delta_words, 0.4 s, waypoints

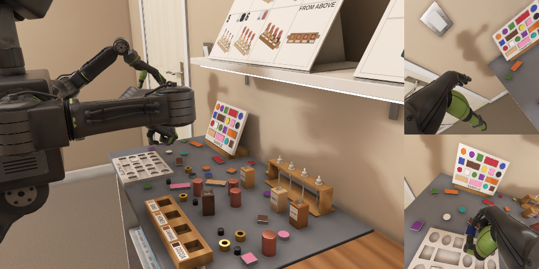R -158 378 1048, -15 95 28, 97 9 24, 11, tips 18 28 107, 18 65 108, 6 45 63, -10 43 56, -22 41 51. L -229 233 1353, 1 100 0, -91 1 -41, 96, tips 15 12 123, 21 -106 124, 4 -106 125, -13 -107 122, -28 -104 102. Base. Camera 448, -1 31 95, 100 4 0

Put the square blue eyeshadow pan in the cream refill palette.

R left 69 down 33 away 47 tipnear 1 ccw 8 tipleft 1 close 11t501506497i501494497m500500500r500500500l500500500 L right 0 B500500500
